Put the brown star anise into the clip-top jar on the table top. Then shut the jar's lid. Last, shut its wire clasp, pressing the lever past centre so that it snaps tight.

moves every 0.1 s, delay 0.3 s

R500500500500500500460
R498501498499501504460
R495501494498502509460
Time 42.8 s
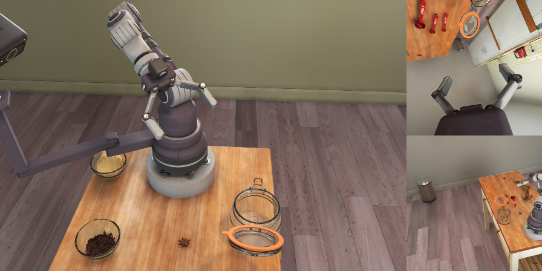C539 R492586368556551435580486558092e456572445

R492503490497503516460
R490505487496504520461
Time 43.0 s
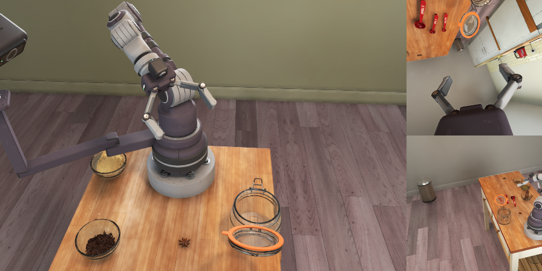C539 R492586368556551435580486558092e456572445

R489507485496503524500
R488509484498503525500
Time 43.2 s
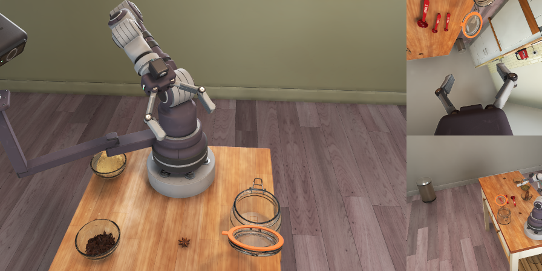C539 R491586367553553434581490558081e457571445

R487512484500501526500
R487516484501500526500
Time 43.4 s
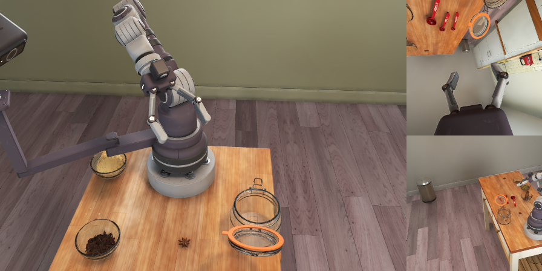C539 R490587365546557432583501556064e459569444

R486520484503499526500
R486524484505498525500
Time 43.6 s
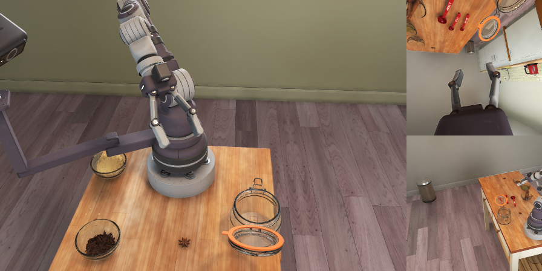C539 R488588363537562431583512555046e461566443

R485528485508496524500
R484533486511494523500
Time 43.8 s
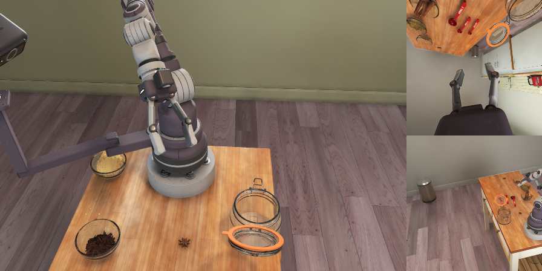C539 R486591360528567431580523555046e464562441

R483539489513492521500
R483545491515491518500
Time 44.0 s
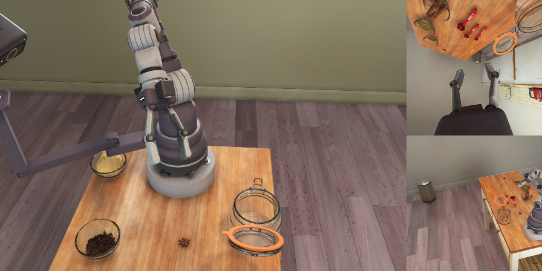C539 R484595358519572433576532557046e467559437

R483552496517489514500
R484558500519488510500
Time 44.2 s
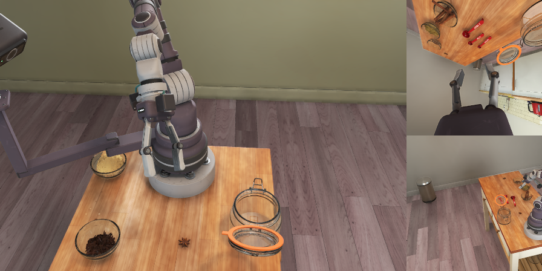C539 R481600356512578438570537561046e470556433

R487562506520487505500
R491564512520486499500
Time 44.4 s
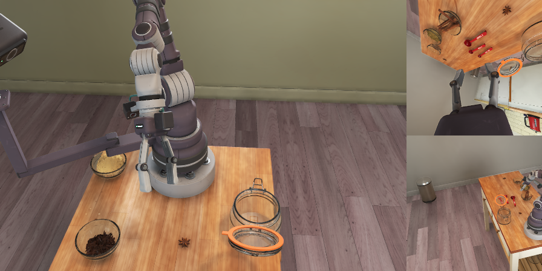C539 R479606354508583445563539567046e473553427

R497563517518486493500
R504561520516486488500
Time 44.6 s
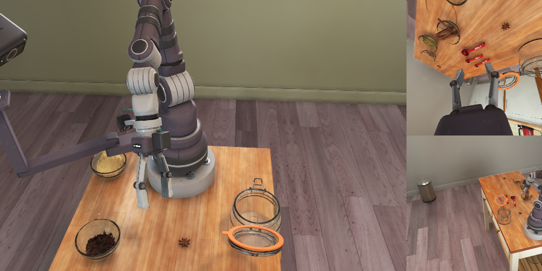C539 R476616354506589454556535575046e476551420

R512555522512488482500
R519547522509490478500
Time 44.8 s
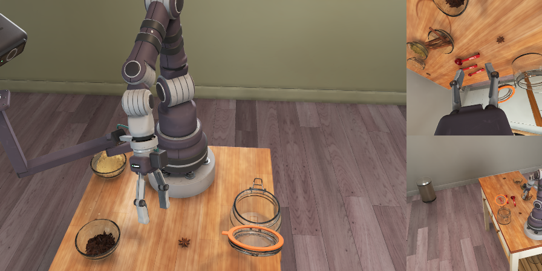C539 R475625356509593465551526582046e482551410

R521536519505493478500
R520525514502495481500
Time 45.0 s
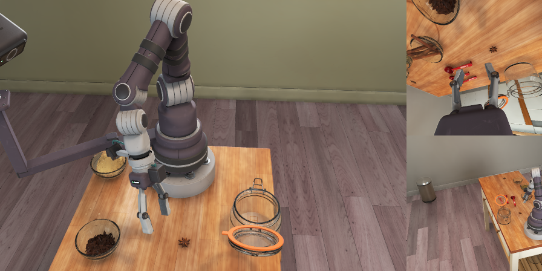C539 R475635358517595473545516588046e485554398

R515515509500497486500
R510507505
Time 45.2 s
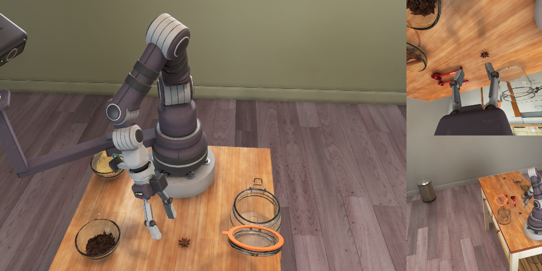C539 R478642362529593479542507590046e484559389

R505503502500499495500
R502501501500500498500
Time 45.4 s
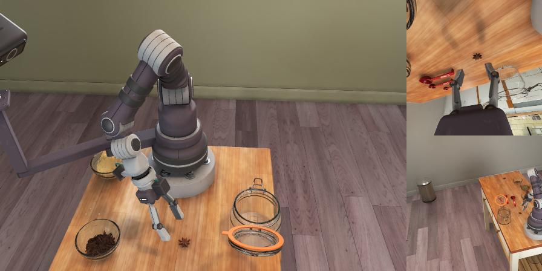C539 R481646364539590481540502592046e481563383

hold
hold
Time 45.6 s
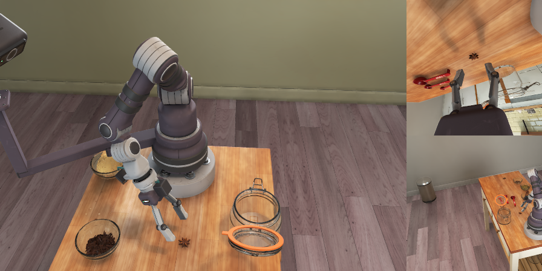C539 R483647365543588481539501592046e479565381

R501501500
R502506499
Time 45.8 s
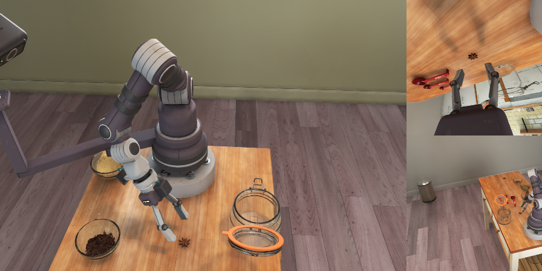C539 R483647365544588481539500592046e479566381

R504513498
R506519497
R506523496
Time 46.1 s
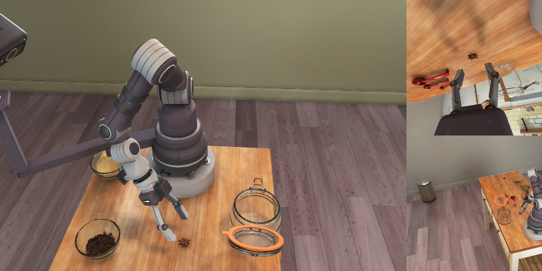C539 R483647365544588481539500592046e479566381

R505523497
R503520498
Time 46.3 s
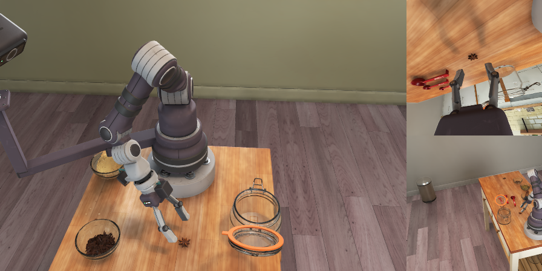C539 R484649365544588481539500592046e479567380

R501514500
hold
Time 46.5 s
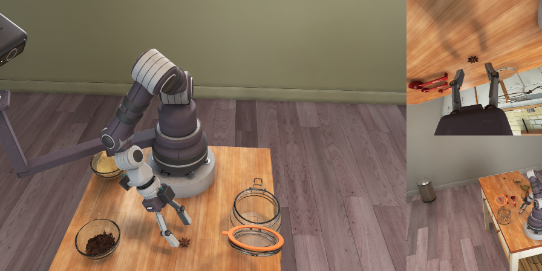C539 R485652364544588481539500592046e479570378

R500503500
hold
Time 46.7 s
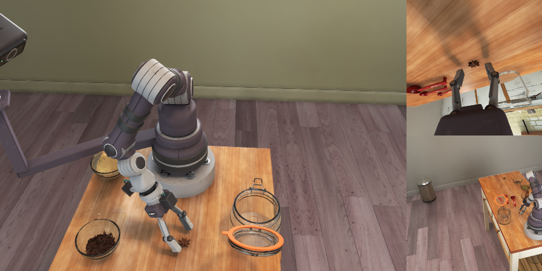C539 R485655364544588481539500592046e478573376

hold
hold
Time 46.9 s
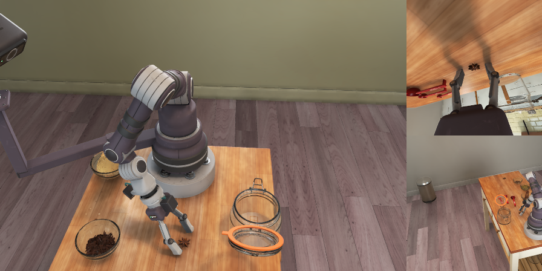C539 R485657364544588481539500592046e478574375

R500500500500500500478
hold
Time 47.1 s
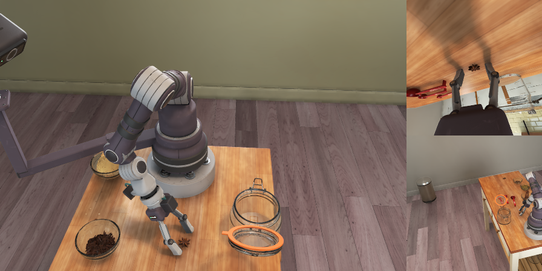C539 R485657364544588481539500592046e478574375

hold
hold
hold
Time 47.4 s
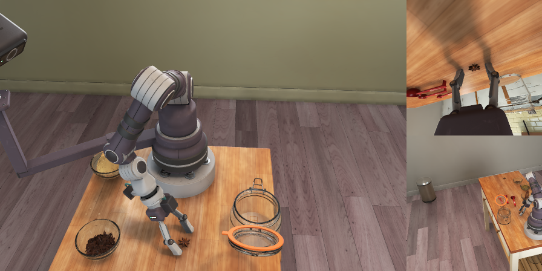C539 R485657364544588481539500592046e478574375

R500500500
R500497500500500500497
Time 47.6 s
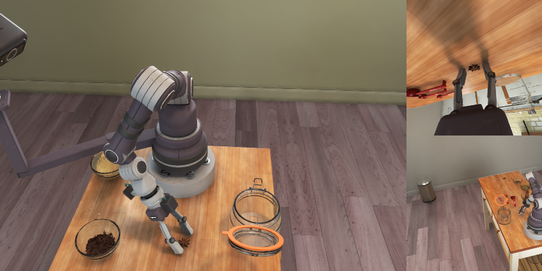C539 R485657364544588481539500592033e478574375

R500491500
R500482500
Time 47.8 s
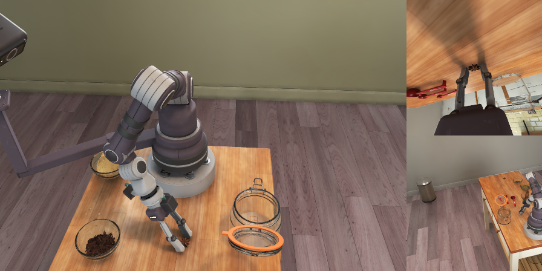C539 R485657364544588481539500592025e478574375

R500473500
R500469500
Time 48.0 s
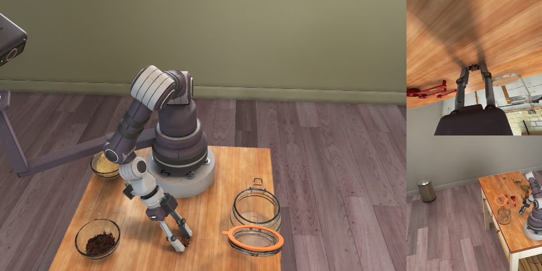C539 R485657364544588481539500592025e478574375

R500471500
R500478500
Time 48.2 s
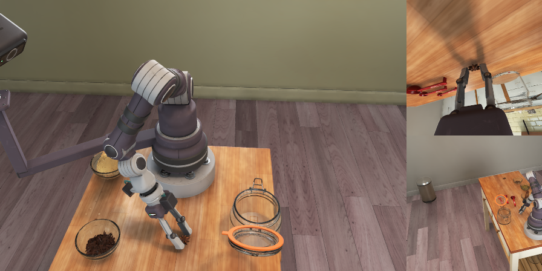C539 R485654364544588481539500592025e478572376

R500487500
R500493500500500500496
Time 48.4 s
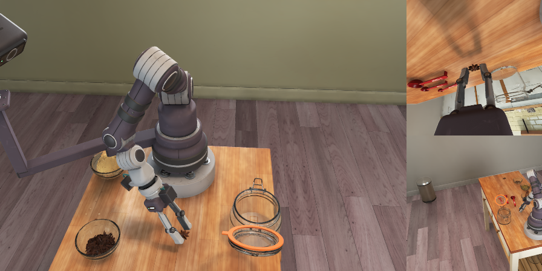C539 R485649364544588481539500592025e479568379

R500498500500500500508
R500499500
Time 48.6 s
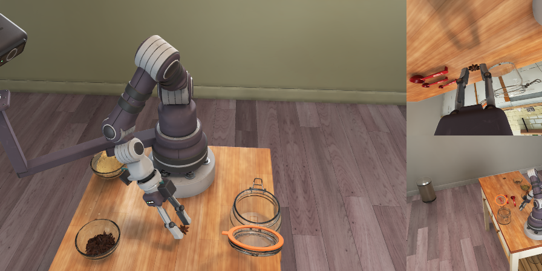C539 R485646364544588481539500592025e480565382

hold
hold
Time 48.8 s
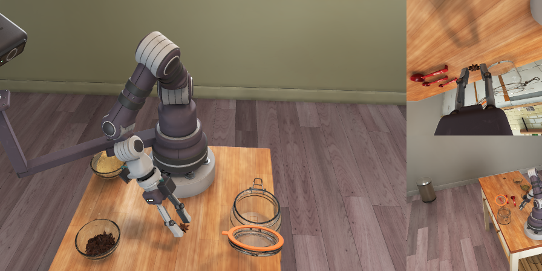C539 R485645364544588481539500592025e480564383

hold
hold
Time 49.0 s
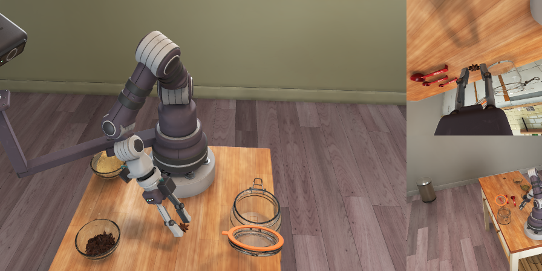C539 R485645364544588481539500592025e480563383

R506490499501497501500
R512480498501494502500
R523464497502489504500
R533454497502484505500
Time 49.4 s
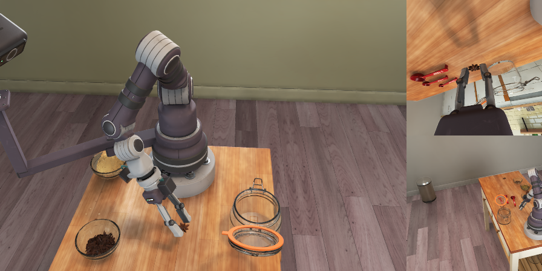C539 R485645364544588481539500592025e480563383

R542451499502480506500
R549454501502477507500
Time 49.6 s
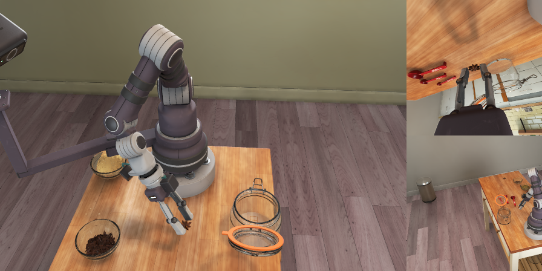C539 R487641363543589483536500593025e481562385

R552465505501476507500
R554477509500475507500
